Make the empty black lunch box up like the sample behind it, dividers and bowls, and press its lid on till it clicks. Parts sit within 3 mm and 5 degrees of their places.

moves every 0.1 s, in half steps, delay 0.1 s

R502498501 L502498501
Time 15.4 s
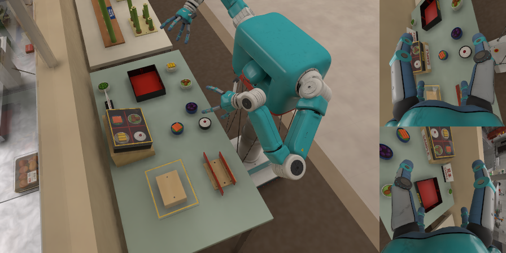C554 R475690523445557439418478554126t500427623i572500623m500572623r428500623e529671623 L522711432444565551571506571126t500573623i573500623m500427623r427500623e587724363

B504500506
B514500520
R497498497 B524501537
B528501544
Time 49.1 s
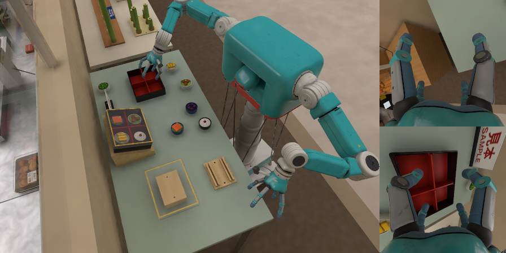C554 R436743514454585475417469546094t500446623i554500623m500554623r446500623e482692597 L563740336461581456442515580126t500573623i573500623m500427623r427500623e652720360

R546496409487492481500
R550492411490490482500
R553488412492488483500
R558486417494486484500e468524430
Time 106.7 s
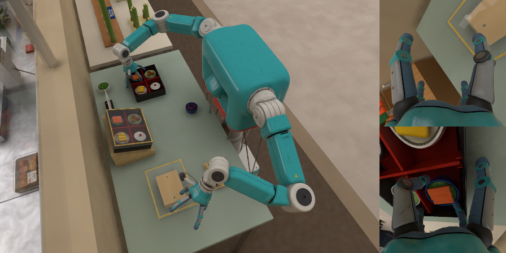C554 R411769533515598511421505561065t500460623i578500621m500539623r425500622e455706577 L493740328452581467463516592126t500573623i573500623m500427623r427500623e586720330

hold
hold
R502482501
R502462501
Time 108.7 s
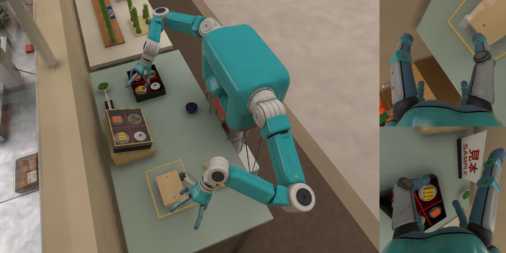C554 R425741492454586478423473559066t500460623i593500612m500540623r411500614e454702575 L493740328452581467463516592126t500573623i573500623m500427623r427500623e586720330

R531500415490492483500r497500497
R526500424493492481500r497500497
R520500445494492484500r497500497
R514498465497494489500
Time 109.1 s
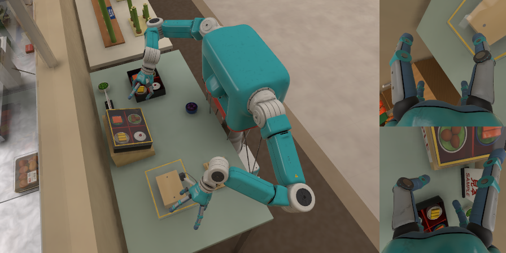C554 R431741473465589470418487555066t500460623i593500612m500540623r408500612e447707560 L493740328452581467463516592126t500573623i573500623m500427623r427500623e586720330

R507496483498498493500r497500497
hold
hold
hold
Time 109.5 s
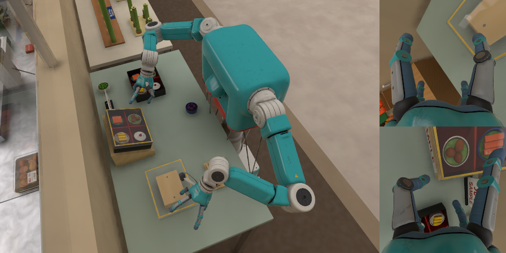C554 R433741468471590467416493554066t500460623i593500612m500540623r408500613e446708556 L493740328452581467463516592126t500573623i573500623m500427623r427500623e586720330

hold
Ri502500498r495500496
Rt500496502i499500501m500505502r498500499
Rt500485503i492500505m500515503r506500504
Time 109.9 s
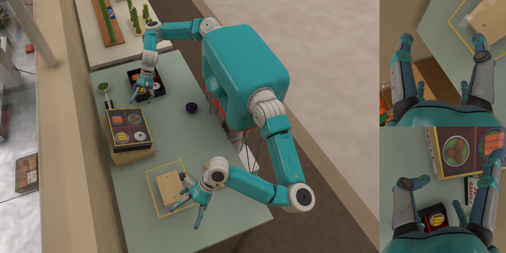C554 R433741468471590467416493554066t500460623i592500612m500540623r408500612e446708556 L493740328452581467463516592126t500573623i573500623m500427623r427500623e586720330

Rt500476502i486500509m500526501r516500510
Rt500474498i483500509m500527498r518500510
Rm500519497r514500507
Rt500490497
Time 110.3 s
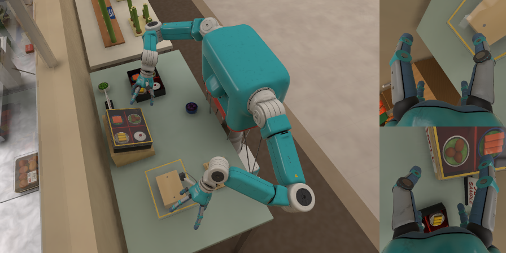C554 R433741468471590467416493554113t500437626i580500620m500563625r420500620e446708556 L493740328452581467463516592126t500573623i573500623m500427623r427500623e586720330

hold
hold
R510498488496500505500t500505500i495500500m500496499r505500500 L498494501496504499500t500496500i496500500m500504500r504500500
R520496473493498509500t500513500i488500500m500488500r513500500 L494490500490508497500t500488500i488500500m500512500r512500500
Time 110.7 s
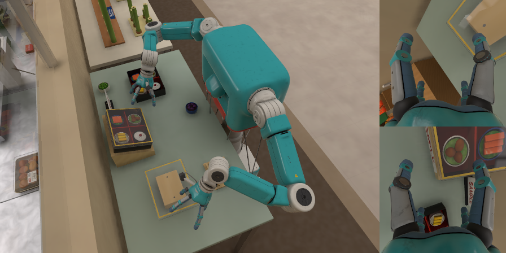C554 R433741468471590467416492554126t500427623i573500623m500572623r427500623e446708556 L493740328452581467463516592126t500573623i573500623m500427623r427500623e586720330

R533496451490498512500t500512500i488500500m500488500r512500500 L487488501487512494500t500488500i488500500m500512500r512500500
R542494435487498517500t500510500i489500500m500489500r512500500 L481490501484518491500t500490500i489500500m500511500r511500500
R549494425484496518500t500506500i489500500m500489500r512500500 L482504499487522488500t500494500i489500500m500511500r511500500
R554494420483496516500t500505500i489500500m500489500r512500500 L484518499491526487500t500495500i489500500m500511500r511500500
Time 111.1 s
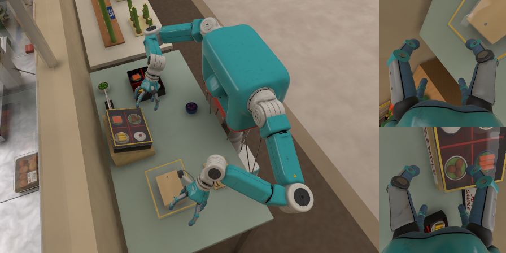C554 R439741458463584460416489553105t500440623i560500623m500559623r441500623e445711548 L490738328452580464473526593106t500560623i560500623m500440623r440500623e582717329

R555496416485496510500t500505500i489500500m500489500r512500500 L488524499500528485500t500495500i489500500m500511500r511500500
R555500416486494506500t500506500i489500500m500489500r512500500 L492524498509528484500t500494500i489500500m500511500r511500500
R554504414487492501500t500507500i488500500m500488500r512500500 L494522498517528486500t500493500i489500500m500511500r511500500
R553506416489492495500t500508500i488500500m500488500r512500500 L494516498522524488500t500492500i488500500m500512500r512500500
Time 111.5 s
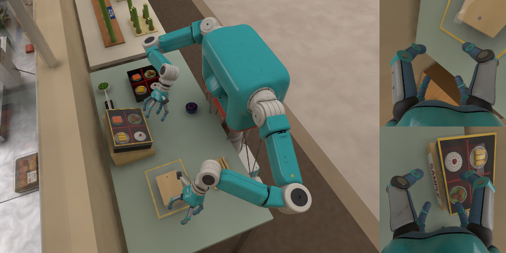C554 R451740439458576450415488552085t500447623i547500623m500546623r455500623e445716531 L487744328455585473495528596086t500553624i547500624m500453624r453500624e580715328

R553508417491490487500t500509500i488500500m500488500r512500500 L495514496524522490500t500491500i488500500m500512500r512500500
R551512417495488480500t500509500i488500500m500488500r512500500 L494514498526522491500t500491500i488500500m500512500r512500500
R547516418497486474500t500512500i487500500m500487500r512500500 L496512499526520491500t500489500i487500500m500513500r513500500
R540518420496486470500t500512500i494500500m500494500r505500500 L497510497527520493500t500488500i494500500m500506500r506500500
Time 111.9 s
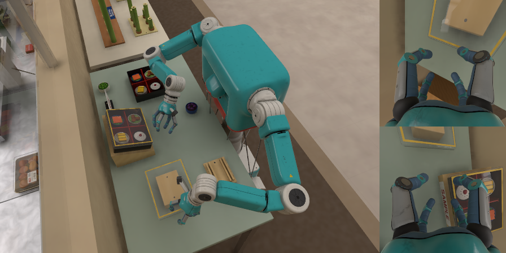C554 R462743420469576442411499546061t500458623i533500624m500532624r469500623e449719515 L486748328459591497515510598062t500542624i533500624m500467624r467500624e578715328

R522522425497486468500t500512500i494500500m500494500r505500500 L497512497529520494500t500487499i494500499m500506499r506500499
R503524430499486468500i498500499m500497499r502500499 L496510499529518494500t500492499i497500499m500503499r503500499
R487524438499486468500t500508497i485500495m500485495r515500495e523514465 L496510499528518496500t500492497i484500495m500516495r516500495
R474524445499488468500t500503500i498500500m500499500r501500500 L499510498528518496500t500497500i498500500m500502500r502500500
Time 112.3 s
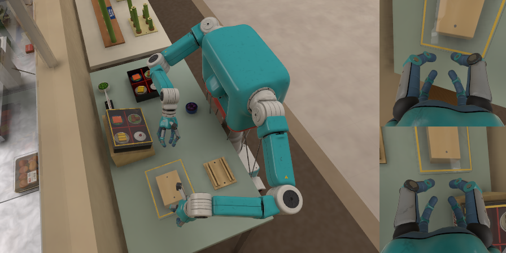C554 R468749401497580440409523535037t500473623i524500623m500523623r476500623e455722502 L485751328466591525530486594039t500528623i524500623m500476623r476500623e572718328

R467522455498488470500t500506498i493500497m500493497r507500497 L499510498530518496500t500497501
R466516465498490477500t500513495i485500493m500486493r514500493 L496510499530516498500
R471512477499492483500t500500501i501500500m500501500r498500500 L496510499527514500500t500493497i489500495m500511495r511500495
R481508488499494487500t500496503i509500504m500509504r491500504 L498508499523514498500t500499500i501500500m500499500r499500500
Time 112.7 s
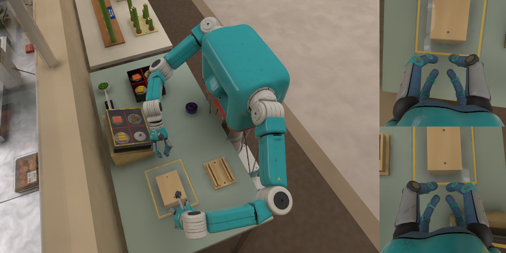C554 R462754393517578440413540528020t500480621i515500620m500514620r486500619e458722496 L484753328472584546540467585033t500524623i522500623m500478623r478500623e566721329

R491502495t500494503i512500505m500512505 L500504500517510499500i503500501m500497501r497500501
L500502500512506501500
hold
hold
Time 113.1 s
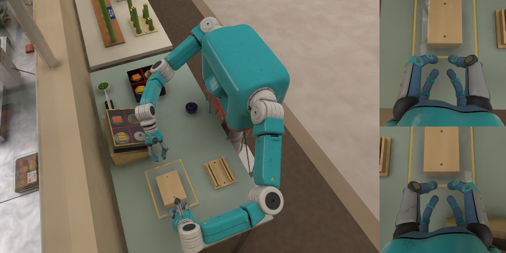C554 R459755391523577440414545525031t500477623i522500623m500522623r478500623e459722494 L483755328477577560547455576031t500523623i522500623m500478623r478500623e560722330

hold
R506512495 L502510509
R509526490 L501526519499500498500
R510534488 L500536523
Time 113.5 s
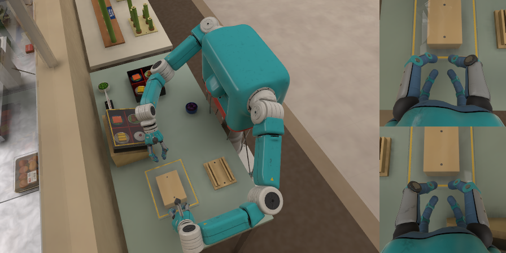C554 R460756391523577440414545525032t500477623i523500623m500523623r477500623e460722494 L483756329477576560547455576032t500523623i523500623m500477623r477500623e560723330

R507534490 L498536520
R507526490 L497530518
R508516488 L496520515
R505506489 L496508513
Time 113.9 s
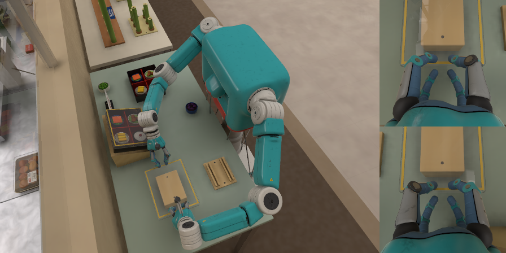C554 R461763388523577440414545525032t500477623i523500623m500523623r477500623e463724491 L483764333478577560547455576032t500523623i523500623m500477623r477500623e561727332

R505500491 L497500512
R504496493
L500498506
R505496497498500499500
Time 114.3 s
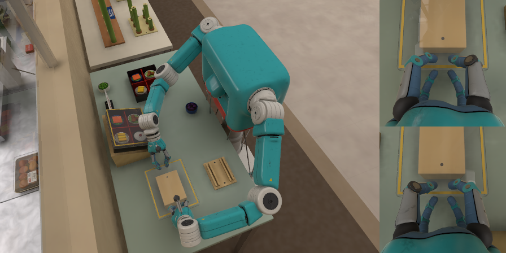C554 R461765386523577441414545525032t500477623i523500623m500523623r476500623e464724489 L482765335478577559546455576033t500523623i523500623m500476623r476500623e561728332

hold
hold
hold
Rr501500499 L498496506e501494498
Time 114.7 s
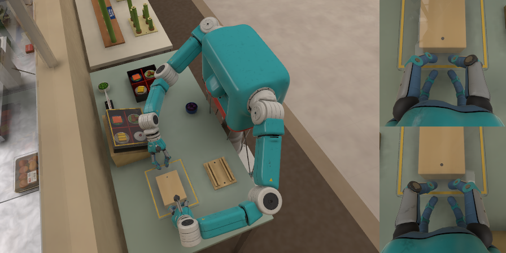C554 R461765386523577440414545525033t500477623i523500623m500523623r476500623e464724489 L482765335477577559546455576033t500523623i523500623m500476623r476500623e561728332

Le505480491
Le506470485
R506496495r502500500 Le506466485
R506490495 L499492504m500501500e503470488
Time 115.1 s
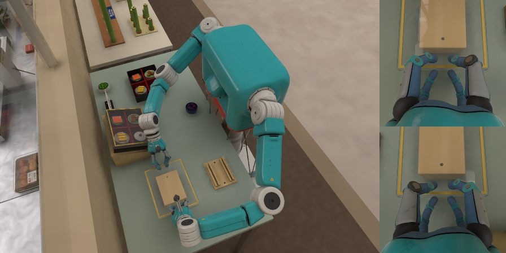C554 R461765386523577440414545525033t500477623i523500623m500523623r476500623e464724489 L482765335478577559546455576033t500523623i523500623m500476623r476500623e562724330

R506480495 L498480506
R507464496 L500464508m500502500r501500500
R509446496 L503448511
R521436500 L513438514r502500500
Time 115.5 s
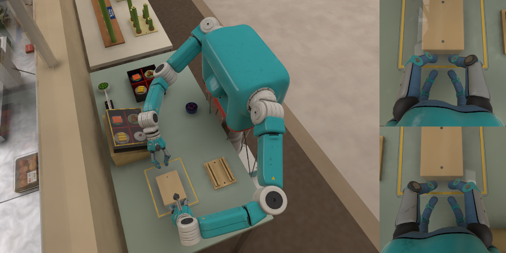C554 R462760386523577441414545526033t500477623i523500623m500524623r476500623e463723489 L482761335478577559546455576034t500523623i523500623m500476623r476500623e563719328

R542434506r503500500 L531434522
R558436515 L550440529502500501500m500503500
R569444522m500498500e489502516 L560446536
R570452531 L562452545
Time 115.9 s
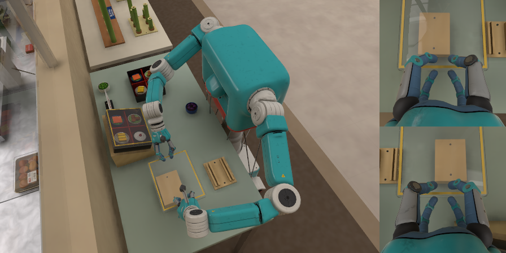C554 R470747389522577441414545526033t500477623i523500623m500524623r476500623e459719492 L490748338477578559546455577034t500523623i523500623m500476623r476500623e571711326

R562456545499500498500 L552458559r503500500
R544462558r504500500 L535464575
R521472571 L512472587m500504500
R503480578 L494480592
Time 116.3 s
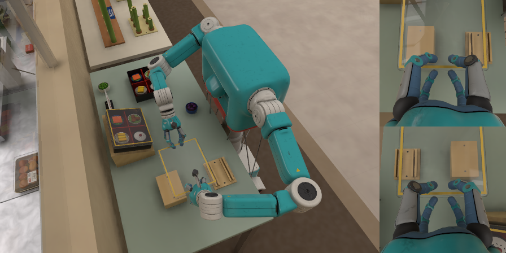C554 R479740401522577441415545526033t500477623i523500623m500524623r475500624e455720499 L500740350477578559546455577034t500523623i523500623m500476624r476500624e584702326

R494484579r505500499 L485486594m500504499r504500500
R490488578m500497499 L481488594
R488488578e487518573 L481488594r504500499
R487488580 L479488596
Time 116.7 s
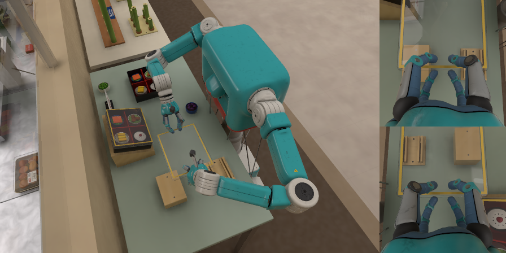C554 R477737420522577441415545526033t500477623i523500623m500524623r476500624e450722515 L497738368478578559546455577033t500523623i523500623m500476623r476500624e581702326

R486488577m500497500 L479490596
R486488577r505500498 L479490596m500504499r505500499
R486490579 L479490596
R486490577r506500498 L477490593r505500499
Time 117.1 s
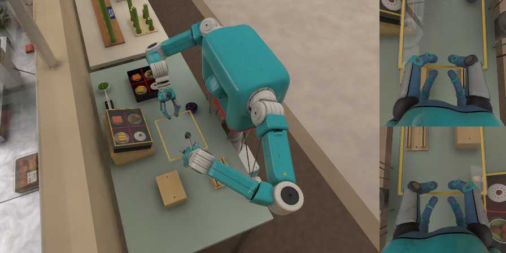C554 R472736438522577441415545526033t500477623i523500623m500524623r476500623e448724532 L493737387478578558546455577033t500523623i523500623m500476623r476500624e571706325

R484492579 L475492595
R482494576 L475494593504500501500
R480496576 L473494592
R478498575m500496499r506500499 L471496594
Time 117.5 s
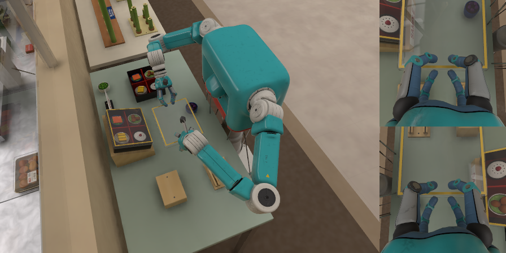C554 R467735456522578441415545526033t500477623i523500623m500524623r476500623e450723551 L488736405478578559546455577033t500523623i523500623m500476623r476500623e555712327

R478500575 L469500593
R476500574e537502575 L467500593m500505498
R475502574e541500574 L466502590r505500498
R473506573497500497500 L464504589
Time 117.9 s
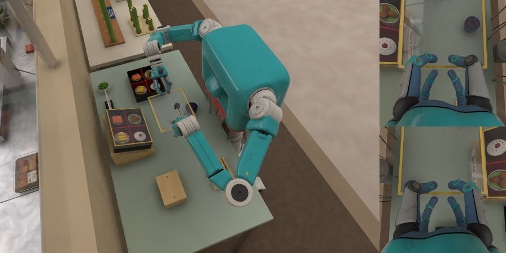C554 R460736476522578441415545526033t500477623i523500623m500524623r476500623e458721574 L480737425478578559546455577033t500523623i523500623m500477623r476500623e531718337

R471508571 L464506589m500505499e422514554
R469508570 L462506587r506500499e425504558
R467510570 L461508586
R468514568 L459512586504500501500
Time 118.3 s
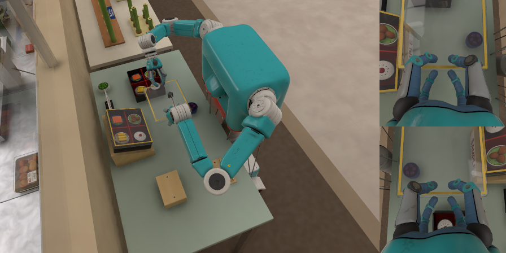C554 R453738491523577441415546527033t500477623i523500623m500524623r476500623e466719585 L473739439478578559546455577033t500523623i523500623m500476623r476500623e519719345

R466516567m500496499 L457514585
R464516567r507500499 L455514583
R463516564 L455514583
R463518564m500496500 L454516580
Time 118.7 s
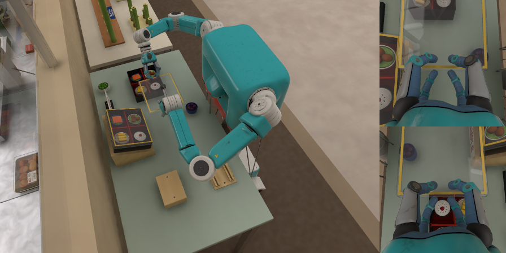C554 R444742507523577441415546527033t500477623i523500623m500523623r476500623e474716594 L464743455478578559546455577033t500523623i523500623m500477623r476500623e507721359

R463520562 L454516580
R461520562 L454518580
R461520564m500495499 L454518580
R461520562r507500498 L454518580
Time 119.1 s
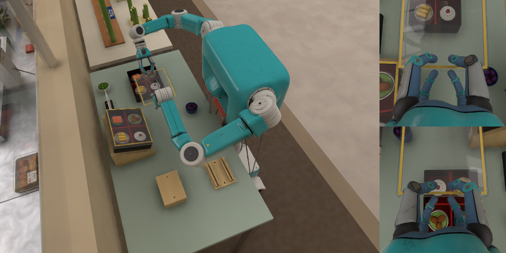C554 R433747524523577441415546526033t500477623i523500623m500523624r477500624e479715598 L453748473478578559546455577033t500523623i523500623m500477623r476500623e497722378

R461520562 L454516580r507500499
R461520562 L456516581
R461520562 L456516581
R465518557 L458516575m500505500
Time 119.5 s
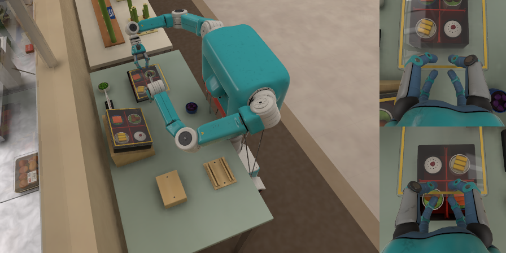C554 R424751538523577441415546527033t500477623i523500623m500523624r477500623e478715598 L445752486478578559546455577033t500523623i523500623m500477623r476500623e493721391

R470514546498498501500 L464514567
R477512535r506500498 L471508556
R485508523m500495498 L479504544
R493506510 L487500532504500501500m500506498
